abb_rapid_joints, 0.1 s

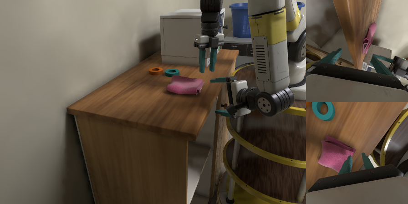R joints -9 42 60 113 -47 62 139, 369 199 983, 1 1 -100, -72 -70 -2, 36. L joints 62 36 -25 138 60 81 -98, 299 317 918, 70 -63 -34, 26 -23 94, 110. Camera 163 1135 1306, 40 -80 -45, -90 -42 -5
T_ROB_R: MoveAbsJ [-8.5,41.8,59.8,113.0,-46.6,61.6,138.6], vmax, fine, tool0;
T_ROB_R: g_MoveTo 36.5;
T_ROB_L: MoveAbsJ [62.1,36.4,-24.9,138.3,59.6,80.6,-98.3], vmax, fine, tool0;
T_ROB_L: g_MoveTo 110.0;

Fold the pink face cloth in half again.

T_ROB_R: MoveAbsJ [-8.3,44.1,61.2,108.8,-47.5,65.2,129.3], vmax, fine, tool0;
